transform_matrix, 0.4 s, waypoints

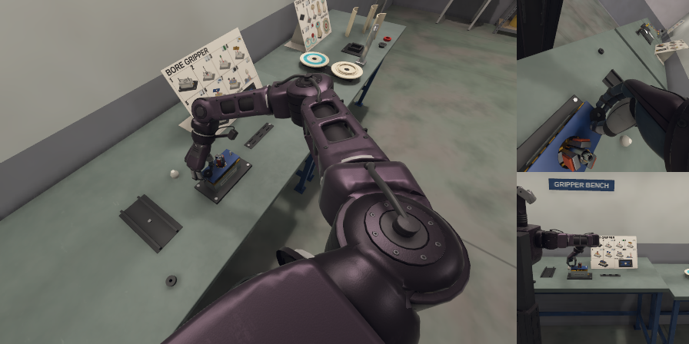R 483 -120 100, 4 -9 -99, -38 92 -10, 24, tips 13 20 105, 20 57 105, 5 55 106, -8 34 55, -18 32 50. Base. Camera 109 -45 618, 45 -33 -83, -60 -80 0
matrix: -0.925 -0.377 0.042 0.483 -0.379 0.920 -0.094 -0.120 -0.003 -0.103 -0.995 0.100; gripper: 0.024; thumb: 0.013 0.020 0.105; index: 0.020 0.057 0.105; middle: 0.005 0.055 0.106; ring: -0.008 0.034 0.055; little: -0.018 0.032 0.050
base: 0.000 0.000 0.000

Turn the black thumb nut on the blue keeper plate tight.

matrix: -0.942 0.335 -0.036 0.484 0.336 0.936 -0.102 -0.121 -0.001 -0.108 -0.994 0.100; gripper: 0.008; thumb: 0.013 0.021 0.104; index: 0.019 0.051 0.106; middle: 0.005 0.053 0.105; little: -0.017 0.032 0.050
